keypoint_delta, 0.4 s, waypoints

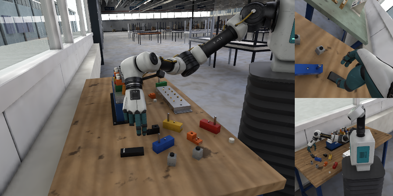R -35 339 561, 0 100 0, 8 0 -100, 44, tips 15 18 124, 24 77 125, 6 76 125, -10 40 66, -22 39 60. Base. Camera 1327, -1 37 93, 100 4 0

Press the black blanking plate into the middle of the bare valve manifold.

R466562492500500506501501497t500500500i500500500m500500500r500500501l500500500 B500500500
